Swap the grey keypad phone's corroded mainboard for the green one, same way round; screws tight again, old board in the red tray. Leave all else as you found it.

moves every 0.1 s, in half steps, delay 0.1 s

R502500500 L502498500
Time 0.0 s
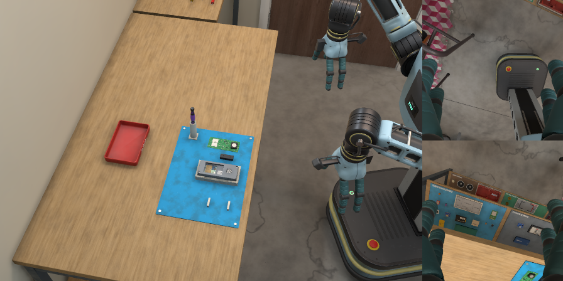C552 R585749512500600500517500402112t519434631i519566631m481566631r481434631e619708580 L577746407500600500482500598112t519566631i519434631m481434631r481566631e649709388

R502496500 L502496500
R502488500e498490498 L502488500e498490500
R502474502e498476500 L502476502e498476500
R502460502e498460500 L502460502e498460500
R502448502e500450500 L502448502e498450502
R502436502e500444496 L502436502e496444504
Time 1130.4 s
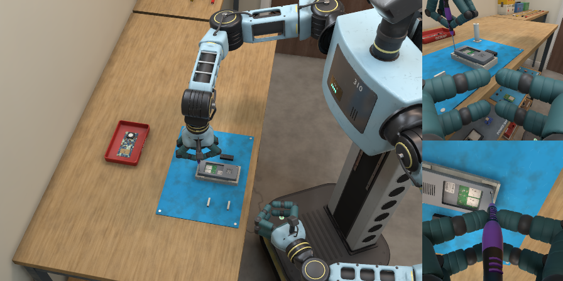C552 R489766443499600502400499498003t518490607i519509607m481505609r481496609e508714516 L535766404458512590590500543003t519510609i519490609m481490609r481510609e631739349

R510502503502552500500i509485486
R510502501502552500500i509485486
R510502501500550500500i509485486
R506502501500536500500i509485486
R504502502i509485486
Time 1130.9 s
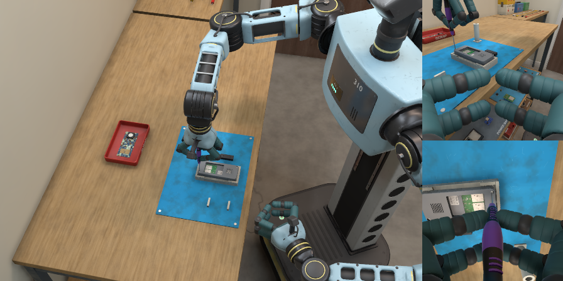C552 R490766443500600503405499531003t518490607i519509607m481505609r481496609e509715516 L535766404458512590590500543003t519510609i519490609m481490609r481510609e631739349

Ri509485486
Ri509485486
Ri509485486
Ri509485486
Ri509485486
Ri509485486
Ri509485486
Ri509485486
Ri509485486
Ri509485486
Ri509485486
Ri509485486
Ri509485486
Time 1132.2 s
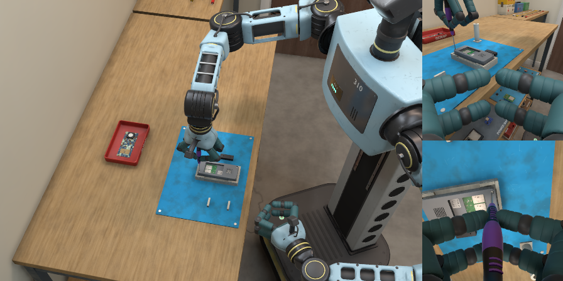C552 R491766443500600503406499534003t518490607i519509607m481505609r481496609e509715516 L535766404458512590590500543003t519510609i519490609m481490609r481510609e631739349

Ri509485486
Ri509485486
Ri509485486
Ri509485486
Ri509485486
Ri509485486
Ri509485486
Ri509485486
Ri509485486
Ri509485486
R502502502500506500500i509485486
R504502502500520500500i509485486
R506502499500534500500i509485486
R506502499500544500500i509485486
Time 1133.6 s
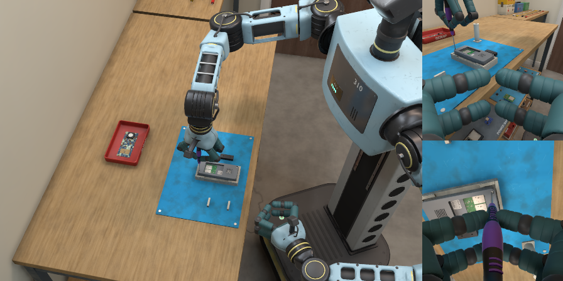C552 R491766443500600502409499542003t518490607i519509607m481505609r481496609e509715516 L535766404458512590590500543003t519510609i519490609m481490609r481510609e631739349

R508502497500548500500i509485486
R508502497500550500500i509485486
R508502497500550500500i509485486
R506502497500552500500i509485486
R506502497502552500500i509485486
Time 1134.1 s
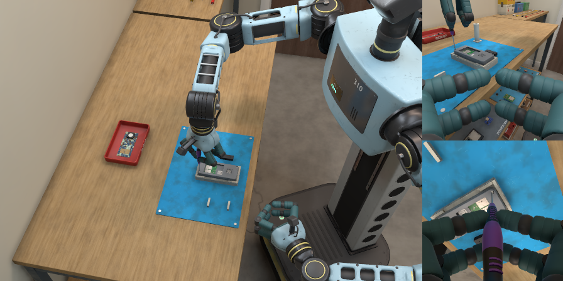C552 R492766442501600502428499570003t518490607i519509607m481505609r481496609e509716515 L535766404458512590590500543003t519510609i519490609m481490609r481510609e631739349

R506502495502552500500i509485486
R506502495500550500500i509485486
R506502495500550500500i509485486
R506502495500550500500i509485486
R506502495500550500500i509485486
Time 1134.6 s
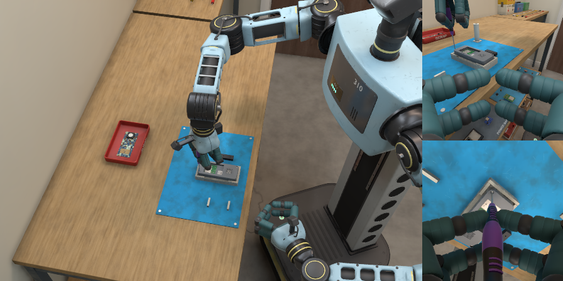C552 R493766440502600502457499590003t518490607i519509607m481505609r481496609e509717514 L535766404458512590590500543003t519510609i519490609m481490609r481510609e631739349

R504502496500550500500i509485486
R503502494500550500500i509485486
R501500494500552500500i509485486
R501500494500552500500i509485486
R501502494500552500500i509485486
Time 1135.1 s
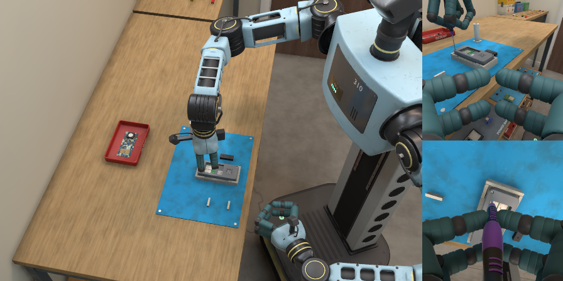C552 R494766439502600501491499600003t518490607i519509607m481505609r481496609e509717513 L535766404458512590590500543003t519510609i519490609m481490609r481510609e631739349

R501502494500550498500i509485486
R502502496500546498500i509485486
R502502498500532500500i509485486
Ri509485486
Ri509485486
